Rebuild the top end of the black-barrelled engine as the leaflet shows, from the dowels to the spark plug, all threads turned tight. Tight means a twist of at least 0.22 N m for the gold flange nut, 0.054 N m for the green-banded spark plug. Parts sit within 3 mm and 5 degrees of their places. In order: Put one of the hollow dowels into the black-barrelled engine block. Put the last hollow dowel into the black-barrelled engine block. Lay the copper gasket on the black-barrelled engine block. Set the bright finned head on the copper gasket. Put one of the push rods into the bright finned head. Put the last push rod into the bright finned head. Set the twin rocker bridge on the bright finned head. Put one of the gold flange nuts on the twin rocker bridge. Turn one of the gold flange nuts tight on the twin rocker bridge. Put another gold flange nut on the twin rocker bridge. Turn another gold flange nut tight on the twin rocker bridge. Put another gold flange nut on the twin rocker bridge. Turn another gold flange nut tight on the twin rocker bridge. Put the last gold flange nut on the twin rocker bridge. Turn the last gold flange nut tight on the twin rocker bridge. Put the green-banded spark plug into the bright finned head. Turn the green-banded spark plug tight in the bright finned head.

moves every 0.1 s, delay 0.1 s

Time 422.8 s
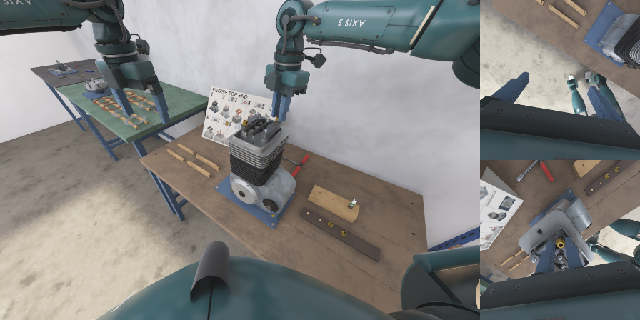C543 R528559358498600499555500417021e582507306 L438551347500600500594500465110e400501282 E493543

R500500499500440500500
R500500499500441500500
R500500500500442501500
R500500500500442501500
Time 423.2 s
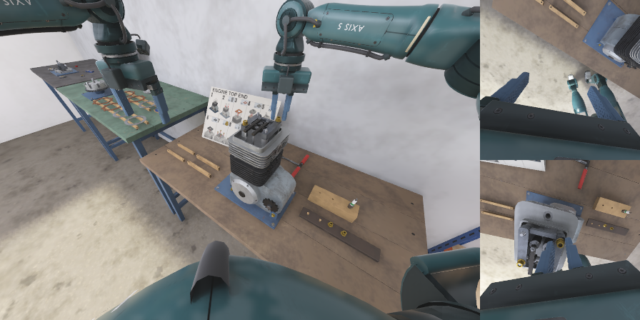C543 R528559358499600499600501492021e583510307 L438551347500600500594500465110e400501282 E493543

R500500500500441500500
R500500500500441500500e500504501
R500500500500441500500
R500500500500441500500
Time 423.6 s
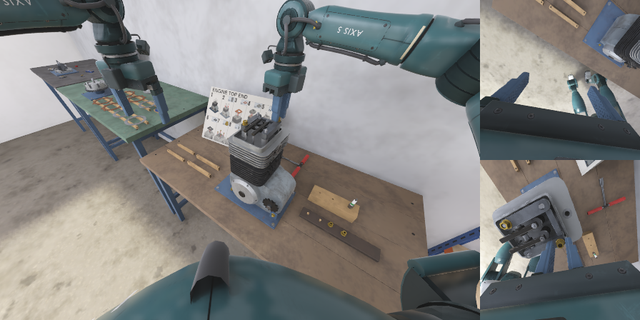C543 R528559358499600499569502572021e583513308 L438551347500600500594500465110e400501282 E493543

R501500500500442500500
R500500500500441501500
R500501500500441500500
R500500500500441500500e500503501
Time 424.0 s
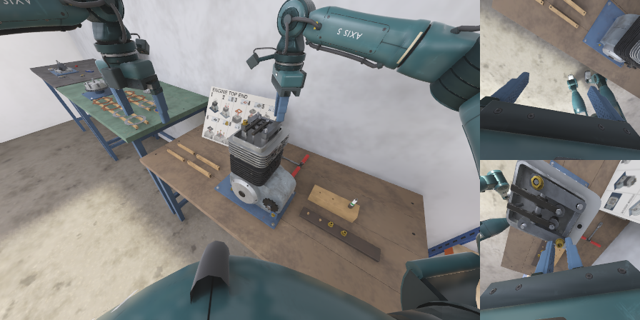C543 R528559358499600499487500599021e584516309 L438551347500600500594500465110e400501282 E493543

R500500500500442500500
R500500500500441500500
R500500500500440500500
R500500501500441500500
